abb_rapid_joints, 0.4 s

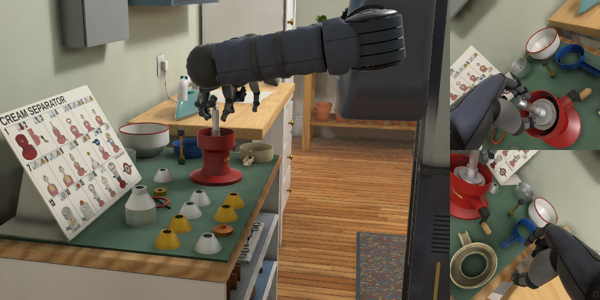R joints 90 99 -104 119 85 -41 -4, 425 -413 158, 0 -1 -100, 92 40 0, 37, tips 15 11 125, 15 83 126, 7 43 74, -10 40 66, -21 39 60. L joints 80 -3 -90 99 41 -90 90, 464 -161 188, 3 -3 -100, -98 21 -3, 31, tips 15 -24 124, 24 -70 125, 7 -70 125, -10 -41 65, -22 -40 58. Torso joints 708. Base. Camera 156 1319 517, 18 -95 -27, -98 -19 0
T_ROB_R: MoveAbsJ [89.9,99.5,-104.0,119.2,85.0,-40.5,-4.3], vmax, fine, tool0;
T_ROB_R: g_MoveTo 37.1;
T_ROB_R: Set_thumb [15.3,10.9,124.6];
T_ROB_R: Set_index [15.2,82.6,125.6];
T_ROB_R: Set_middle [6.5,43.5,74.0];
T_ROB_R: Set_ring [-9.7,40.1,65.9];
T_ROB_R: Set_little [-21.2,39.5,59.6];
T_ROB_L: MoveAbsJ [80.2,-2.8,-89.9,99.2,41.1,-90.5,89.6], vmax, fine, tool0;
T_ROB_L: g_MoveTo 31.1;
T_ROB_L: Set_thumb [15.1,-23.9,123.9];
T_ROB_L: Set_index [23.6,-70.1,125.1];
T_ROB_L: Set_middle [6.5,-70.0,124.7];
T_ROB_L: Set_ring [-9.8,-40.6,65.2];
T_ROB_L: Set_little [-21.7,-39.7,58.4];
Set_torso [707.9];
Set_base [0.0,0.0,0.0];

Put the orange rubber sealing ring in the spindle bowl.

T_ROB_R: MoveAbsJ [89.9,99.5,-104.0,119.2,85.0,-40.5,-4.2], vmax, fine, tool0;
T_ROB_R: g_MoveTo 37.0;
T_ROB_R: Set_thumb [15.3,11.1,124.6];
T_ROB_R: Set_index [15.5,82.8,125.6];
T_ROB_R: Set_middle [6.5,43.7,73.4];
T_ROB_R: Set_ring [-9.8,40.0,65.8];
T_ROB_R: Set_little [-20.9,39.5,59.3];
T_ROB_L: MoveAbsJ [82.5,-2.3,-86.7,100.4,43.9,-92.1,87.3], vmax, fine, tool0;
T_ROB_L: g_MoveTo 50.9;
T_ROB_L: Set_thumb [15.1,-9.9,123.9];
T_ROB_L: Set_index [23.6,-83.1,125.1];
T_ROB_L: Set_middle [6.5,-84.0,124.7];
T_ROB_L: Set_ring [-9.8,-40.7,66.3];
T_ROB_L: Set_little [-20.8,-38.8,59.7];
